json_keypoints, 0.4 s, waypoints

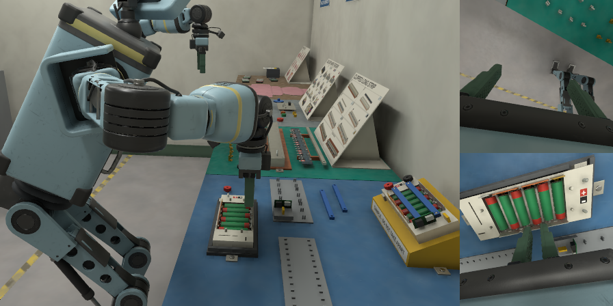R 400 -361 869, 1 0 -100, 23 97 0, 15. L 365 446 1072, 0 0 -100, 0 -100 0, 110. Base. Camera 220 -1155 1257, 16 93 -32, 99 -16 2
{"right": {"points": [399.6, -360.4, 988.5, 396.5, -377.6, 868.5, 404.5, -343.5, 868.6]}, "left": {"points": [364.7, 445.9, 1191.9, 364.7, 381.1, 1071.8, 364.7, 511.1, 1072.0]}, "base": [0.0, 0.0, 0.000]}

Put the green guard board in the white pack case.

{"right": {"points": [481.8, -323.2, 983.5, 478.5, -340.3, 863.5, 486.5, -306.1, 863.6]}, "left": {"points": [365.4, 446.0, 1191.7, 365.5, 381.0, 1071.7, 365.4, 511.0, 1071.7]}, "base": [0.0, 0.2, 0.000]}
